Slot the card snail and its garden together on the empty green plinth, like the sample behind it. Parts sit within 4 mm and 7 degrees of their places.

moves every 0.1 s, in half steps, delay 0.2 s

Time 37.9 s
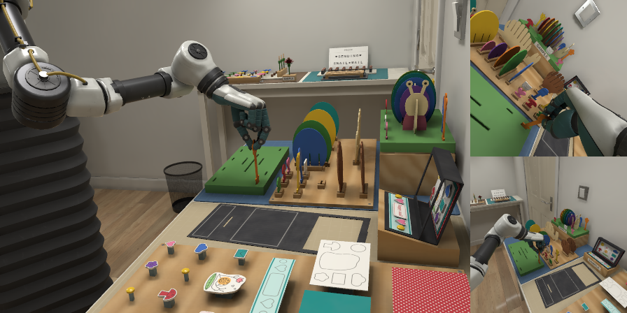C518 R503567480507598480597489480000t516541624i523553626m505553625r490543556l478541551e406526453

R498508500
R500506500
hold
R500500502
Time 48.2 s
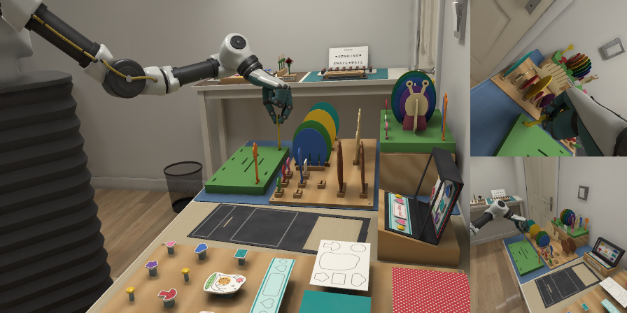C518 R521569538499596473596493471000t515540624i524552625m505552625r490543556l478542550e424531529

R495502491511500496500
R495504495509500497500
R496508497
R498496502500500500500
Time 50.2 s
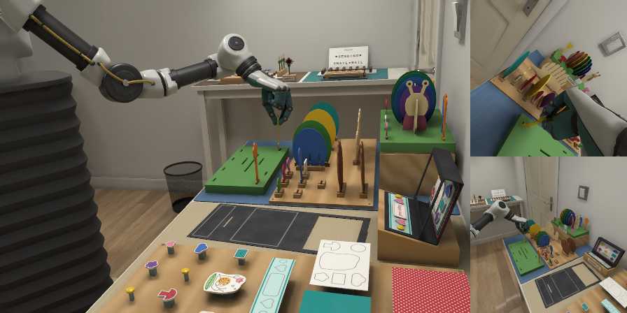C518 R521569537501597478595493471000t514540624i525550624m507553625r490543556l478542550e423533526

R498498502i492486493m500484491
R497498495504500499500m498485492
R495500493509500497500i496486493m497487492
R494502491511498496500t506528486i493486492m498486492
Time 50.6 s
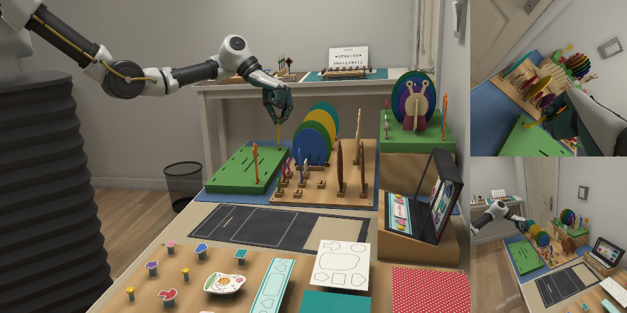C518 R521569538500596473595491471000t514540624i525550625m507553625r490543556l478542550e423532528

R495504495509498497500t506528486i492486492m496487493
R494508497t507528486i493486493m498485491
R496512499i495486493m501484490
R496514499m498486492
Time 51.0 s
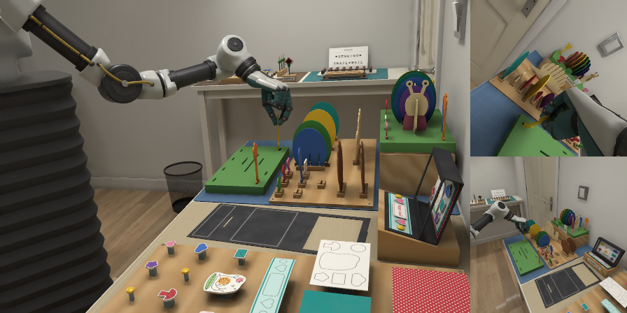C518 R521569537503598479595491471000t514540624i524550624m505553625r490543556l478542550e422534525

R498496502
Ri493485492
Rm496488494
hold
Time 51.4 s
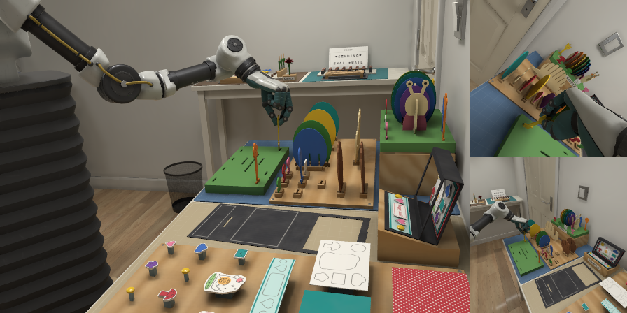C518 R521569537502598479595491471000t516540624i526549624m509552625r490543556l478542550e422534525

Rt507528487i496486494m497487493
Ri497487494m499486492
R496496499
R496492499
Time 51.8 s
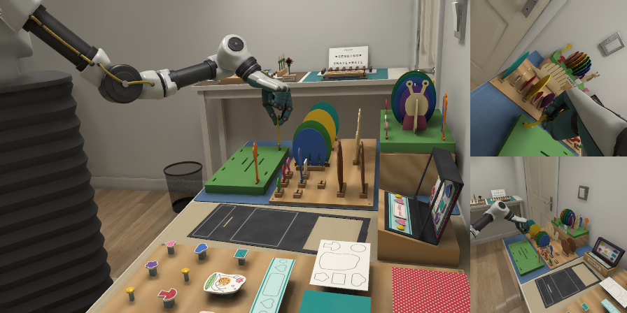C518 R521569537502598479595492471000t516541623i519553626m506552625r490543556l478542550e422534525

R496490499498504500500t503526487m498489493
R500490502494512497500
R499492506490516498500
R499494506490518498500
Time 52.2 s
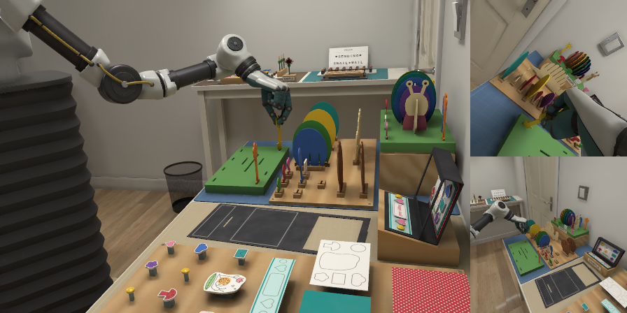C518 R521569537502598478595491469000t517541623i520554626m507551624r490543556l478542550e423533526

R499496506492514499500
Rt502526488
R498496502498504500500
hold
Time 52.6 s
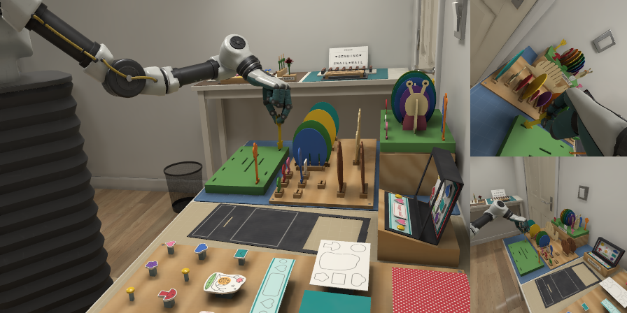C518 R521569538500596473591488460000t517541623i520554626m506551624r490543556l478542550e424530530

Rt501526487i499483492m499489494
hold
hold
Rt501526487i503486494m498490494
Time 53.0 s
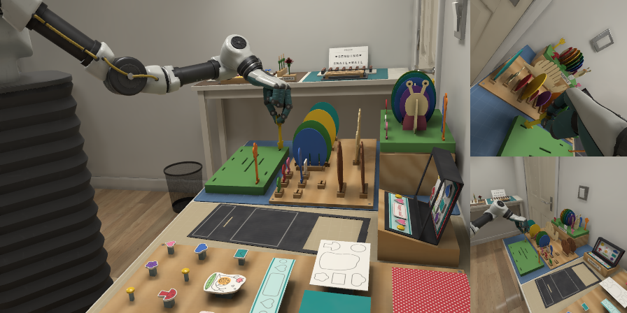C518 R522568538500596472590488459000t517541624i518553625m507551624r490543556l478542550e425530530

hold
Rt500526487i501484493m498489494
Rt499525488m500487493
Rm501486492
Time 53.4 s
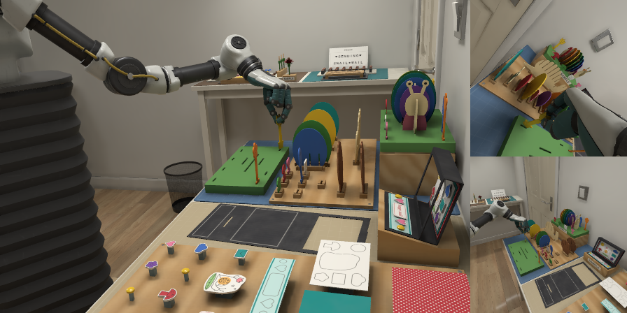C518 R522568538500596472591488459000t517541623i523553626m505552624r490543556l478542550e425530530

Rt504517492i495489495m503494497
R496496499500498500500m501493496
R494494501498484498500t502516492
R490492500498472498500t503517492i494487495m499491496
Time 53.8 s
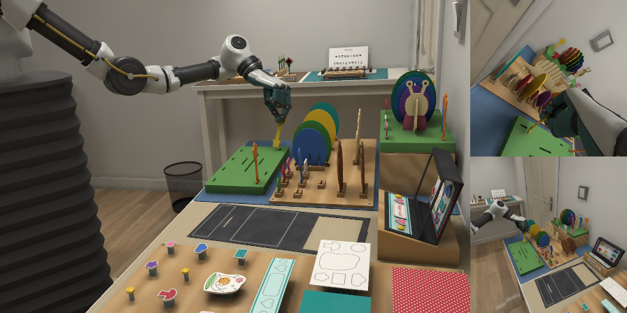C518 R522568538500596472591488459000t516549621i527551625m506548623r490543556l478542550e425530530

R490492500498474498500t503517491m500491495
Ri494486494
Rt503519490i494485493m499490494
Ri494485493
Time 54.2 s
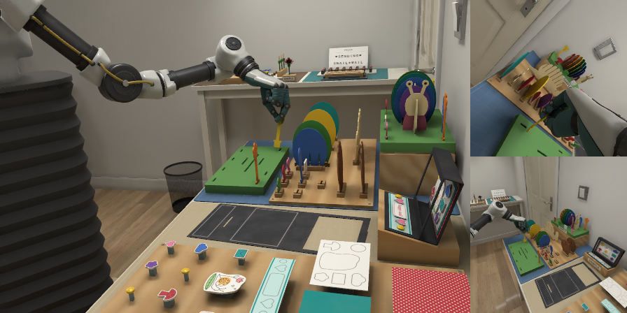C518 R520568538505596472595487473000t515549621i526552626m505548623r490543556l478542550e421534527

hold
hold
hold
R483494491t504517492i501480493m500494496
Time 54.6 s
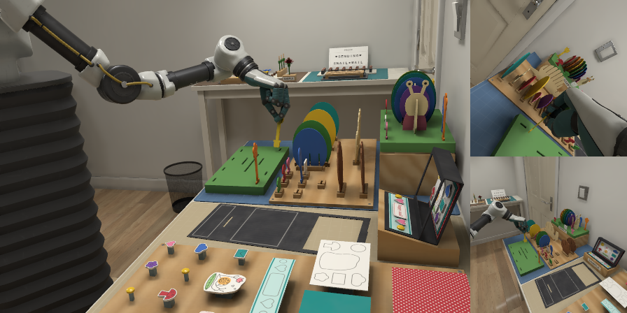C518 R521568538505596472595487473000t514548621i519557627m505547623r490543556l478542550e421534527

R470492485t503514494i501482494m500495497
R461492479t502512495i499484494m500496497
R465490480t501510495i496487495m500497498
R474494485t501510495i496488495m501498498
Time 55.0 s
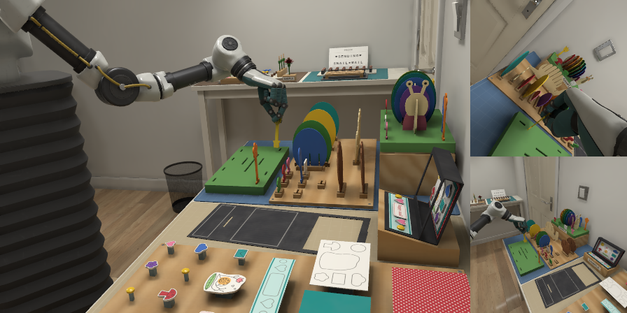C518 R517567536505596472595487473000t515548622i525554627m505546623r490543556l478542550e418538524

R487496494t501509496
Rm500498499
R498496502t500508497
Rm500498499
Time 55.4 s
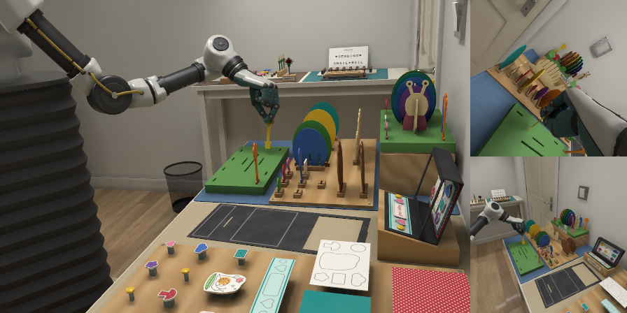C518 R514567533505596472595487473000t516547622i525555627m506547623r490543556l478542550e415540522

hold
Rm500499499
hold
hold
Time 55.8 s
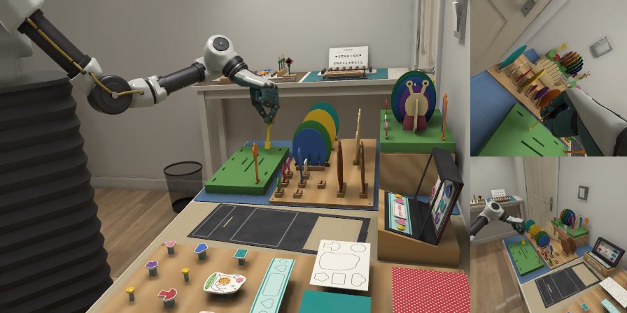C518 R514567533505596472595487473000t516547622i524555627m506546623r490543556l478542550e415540522

Rt505495502i500502501m501503501l501500500
Rt504493502m501503500
Rt504492503i499501500m501503500
Rt503494502m501503500
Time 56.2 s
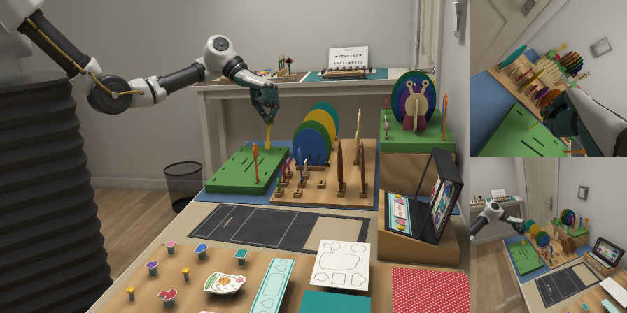C518 R514567533505596472595487473000t518546623i525558628m506547623r490543556l478542550e415540522

Rt502500500m500503500
Rt500506498m500503500
Rt498510497m500504501
Rt499512496m500505502
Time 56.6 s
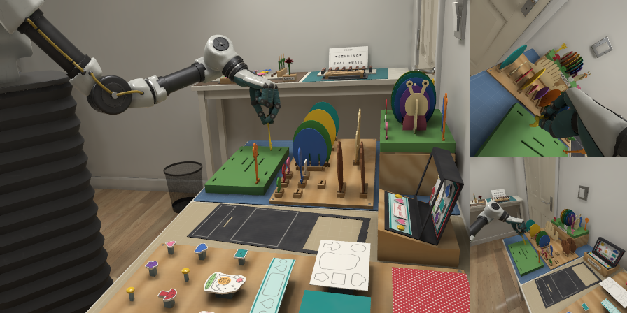C518 R514567533505596472595487473000t521539625i523554627m507551623r490543556l479542550e415540522

Rt499512496i500502501m501505502
Rt501511496m501505502
Rt501508497i499500500m501505501
Rt501504498i499499500m500505501
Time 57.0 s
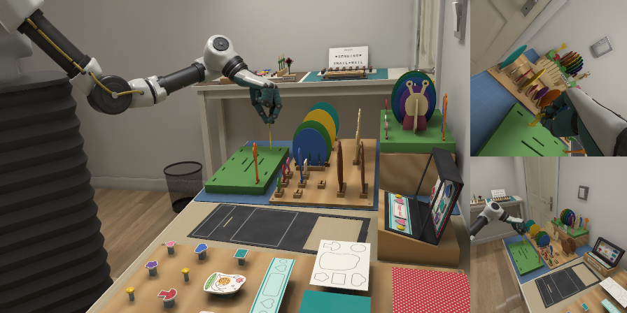C518 R514567533505596472595487473000t519546623i524559628m507557625r490543556l479542550e415540522

hold
hold
hold
hold
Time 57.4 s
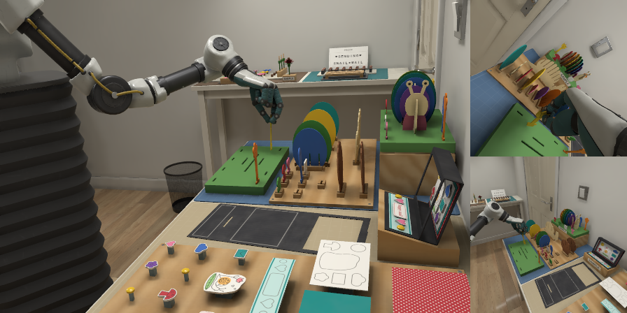C518 R514567533505596472595487473000t519548622i524561628m507562626r490543556l479542550e415540522

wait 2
R502496502509510495500t501493502i499499500m501509501
R509496506520522491500t502490503i499500500
R513498508526530488500t502488503m501509501
R513498508527530486500t500497501i500501500m499506500
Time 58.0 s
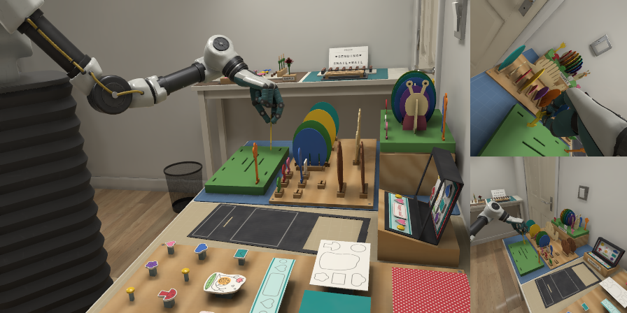C518 R514567534506597477593486466008t520543624i523561628m508570627r490543556l479542550e416539523

R511498508526530488500t499503499m498505499
R509496506522524490500m497504498
Rt499504499m497502499
hold
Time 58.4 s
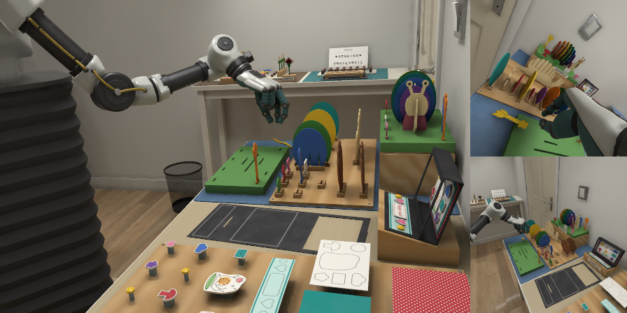C518 R518567536511599492584487447012t520541624i522559628m506576626r490543556l479542550e418538523

hold
R498496502500500500500t500499500i501504501
Rt499492502i500512501m500494497
Rt497474504i498527501m500480485r500499502l501499501
R496496499t497458502i498536498m501470467r500497503l501498502
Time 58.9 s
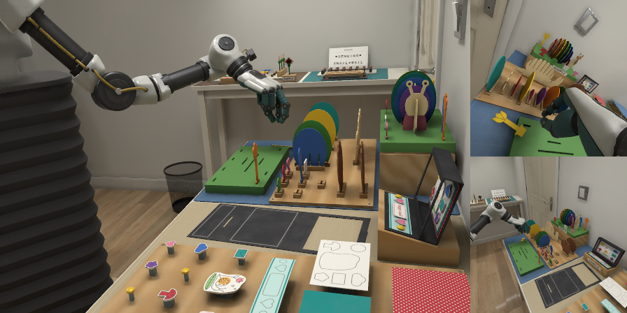C518 R518567536511599494582487445012t519542624i523561628m504577626r490543556l479542550e418538523

Rt497457498i496533496m502477460r500498508l500498505
Rt498470495i494521495m502488470r500498508l500499508
Rm501497483l500499506
Rm500499492
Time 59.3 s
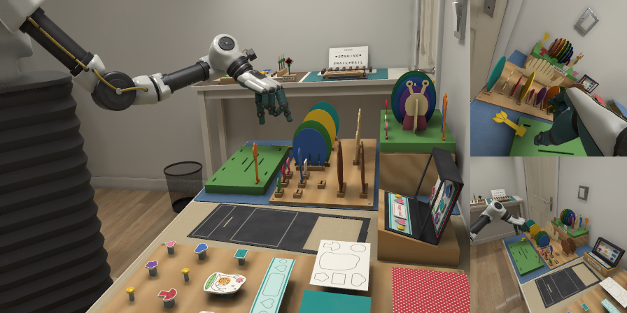C518 R518567536511599494582487445060t516497626i519598626m506545586r490541561l479540554e418538523

Rr500500501l500500501
Rt500499500
hold
hold
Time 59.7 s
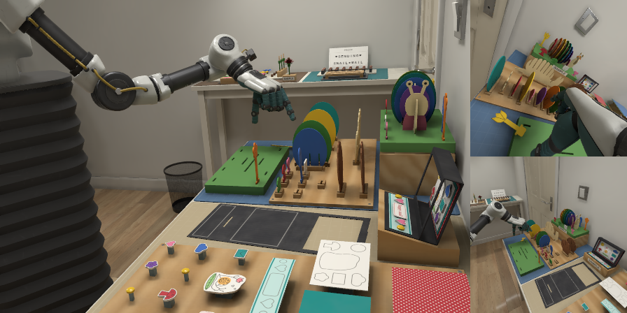C518 R518567536511599494582487445071t515488623i515605624m506544574r490540566l479539559e418538523

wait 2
R498496500
R499496496 B500500502
R497496491500502500500 B499500504
R498496487 B499499506
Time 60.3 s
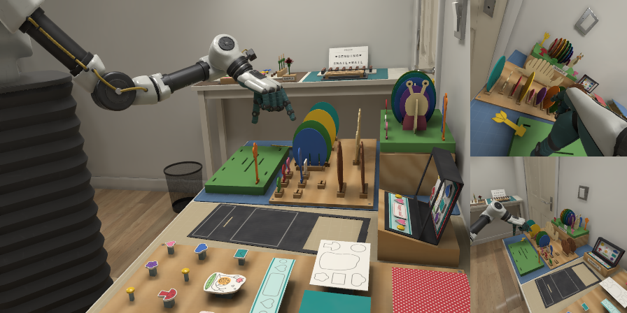C518 R518567536511599494582487445072t515488623i515605624m506544574r490540566l479539559e418538523

R497496483500504500500 B499499507
R498496477500504500500 B499499509
R498498475500506500500 B498500511
R499496473500506500500 B498499513
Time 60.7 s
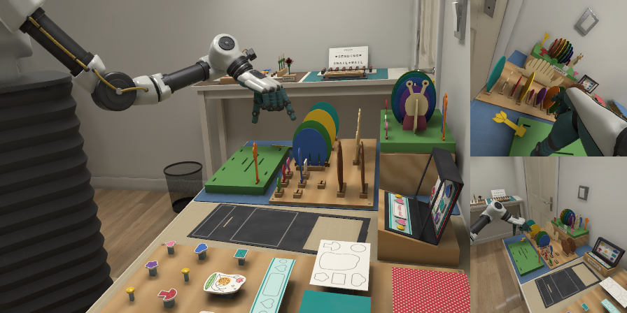C518 R518567536511599494582487445072t515488623i515605624m506544574r490540566l479539559e419538522

R499494469500506498500 B498499514
R500494464500506498500 B498499516
R499498459500508500500 B497499517
R497498459500508500500 B497498518
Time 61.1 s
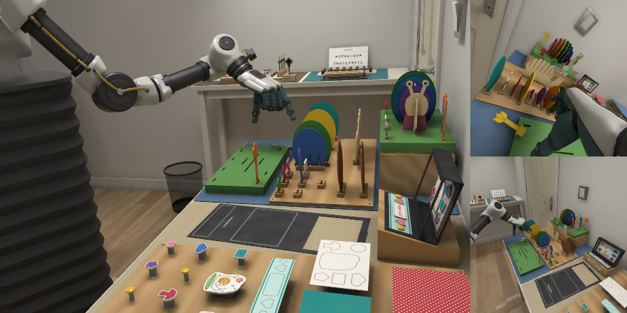C518 R518567536512599494582487445072t515488623i515605624m506544574r490540566l479539559e419539520

R498496455500508500500 B497498520
R500494451500508500500 B497498521
R501496449498510500500 B497499522
R499496449498510500500 B497498523
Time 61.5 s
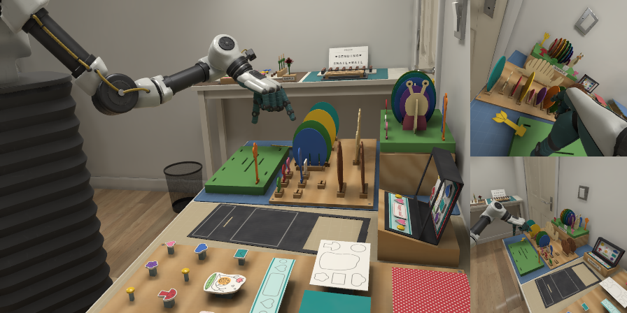C518 R518567536511599494583487445072t515488623i515605624m506544574r490540566l479539559e421539517

R497496447500510500500 B496498524
R500496445500510500500 B496498524
R500496441500512500500 B496499524
R500496443500512500500 B496498525
